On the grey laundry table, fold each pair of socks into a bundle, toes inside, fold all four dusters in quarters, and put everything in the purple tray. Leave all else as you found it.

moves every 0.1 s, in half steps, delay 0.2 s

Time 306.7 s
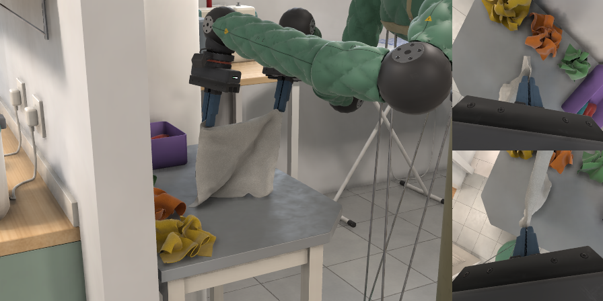C517 R532594629477587457413502550002e594611748 L489594598482598489426495567002e580550508

R496466486492530492500 L482466501494526504500e480468495
R496468488490530492500 L482468501494526504500
R496472490490530494500 L484470501494526504500
R496474490490532494500 L486472502496526504500
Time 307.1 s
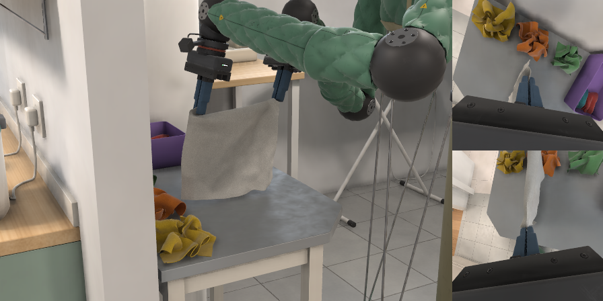C517 R530587626473586457425509566002e600614734 L485588597478597489439496579002e576544507

R498476492490532494500 L488474504496526504500
R500482494492530494500 L490478504494526504500
R500486496492528494500 L492484502494524504500
R500490500494518496500 L496490502496516502500
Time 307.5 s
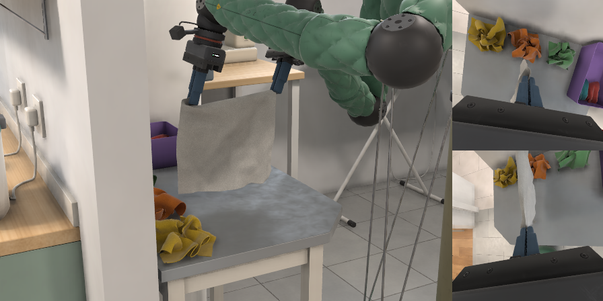C517 R529581623467584458445519581002e606615723 L481581597473596490458498591002e574539505

R502494502498506498500
hold
hold
hold
